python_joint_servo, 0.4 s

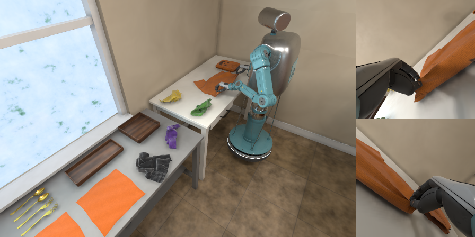R joints -6 52 -53 134 -49 -64 86, 337 -205 850, 48 0 -88, 88 0 48, 0, tips 16 45 122, 21 55 126, 4 55 125. L joints -32 25 -17 134 -40 -37 53, 337 212 851, 48 0 -88, -88 0 -48, 0, tips 19 -45 121, 22 -60 126, 4 -54 124. Torso joints 337. Base. Camera -271 1543 1759, 48 -59 -65, -79 -61 -4
right.servo_j([-0.112, 0.910, -0.932, 2.331, -0.864, -1.126, 1.508])
right.gripper.move(0.000)
right.move_thumb(0.016, 0.045, 0.122)
right.move_index(0.021, 0.055, 0.126)
right.move_middle(0.004, 0.055, 0.125)
left.servo_j([-0.563, 0.428, -0.302, 2.333, -0.694, -0.643, 0.932])
left.gripper.move(0.000)
left.move_thumb(0.019, -0.045, 0.121)
left.move_index(0.022, -0.060, 0.126)
left.move_middle(0.004, -0.054, 0.124)
torso.move(0.337)
base.move(0.000, 0.000, 0.000)

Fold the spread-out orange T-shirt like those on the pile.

right.servo_j([-0.139, 0.906, -0.961, 2.284, -0.939, -1.114, 1.573])
right.move_thumb(0.020, 0.078, 0.103)
right.move_index(0.019, 0.029, 0.112)
right.move_middle(0.005, 0.042, 0.118)
left.servo_j([-0.615, 0.390, -0.283, 2.285, -0.778, -0.561, 0.987])
left.move_thumb(0.021, -0.075, 0.104)
left.move_index(0.019, -0.033, 0.112)
left.move_middle(0.005, -0.045, 0.119)
